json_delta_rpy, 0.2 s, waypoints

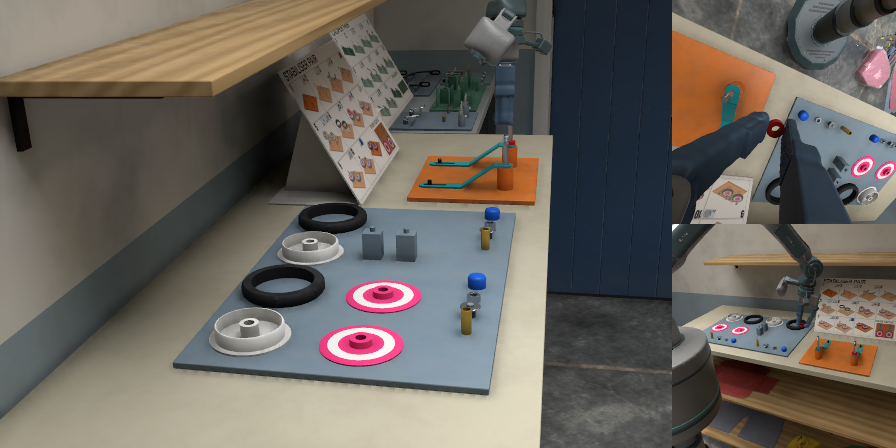R 334 -462 170, 7 21 -97, 27 94 22, 20. Base. Camera 818 1022 536, -10 -93 -34, -99 13 -5

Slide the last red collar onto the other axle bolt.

{"arm": {"position": {"x": -19.1, "y": -46.5, "z": -15.6}, "rotation": {"roll": -0.4, "pitch": 0.0, "yaw": -2.9}, "grip": 0.18}, "base": {"forward": 0.1, "left": 0.2, "turn_left": 0.0}}
